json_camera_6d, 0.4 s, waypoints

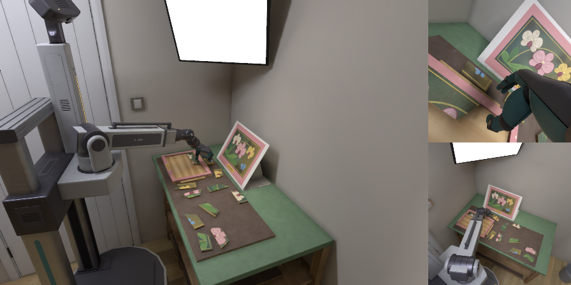R -64 112 1627, 0 90 43, 92 -16 35, 59, tips 15 10 122, 24 85 123, 7 85 123, -8 31 78, -18 32 70. Base. Camera 868, 0 -91 -42
{"arm": {"position": [-0.064, 0.112, 1.627], "rotation": [-0.387, -0.395, 0.833, 0.922, -0.161, 0.352], "gripper": 0.059, "thumb": [0.015, 0.010, 0.122], "index": [0.024, 0.085, 0.123], "middle": [0.007, 0.085, 0.123], "ring": [-0.008, 0.031, 0.078], "little": [-0.018, 0.032, 0.070]}, "base": [0.000, 0.000, 0.000]}

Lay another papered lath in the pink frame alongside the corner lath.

{"arm": {"position": [0.020, 0.165, 1.514], "rotation": [-0.369, -0.392, 0.843, 0.929, -0.157, 0.334], "gripper": 0.059, "thumb": [0.015, 0.011, 0.122], "index": [0.024, 0.084, 0.122], "middle": [0.007, 0.084, 0.123], "ring": [-0.008, 0.031, 0.077], "little": [-0.017, 0.032, 0.070]}, "base": [0.000, 0.000, 0.000]}
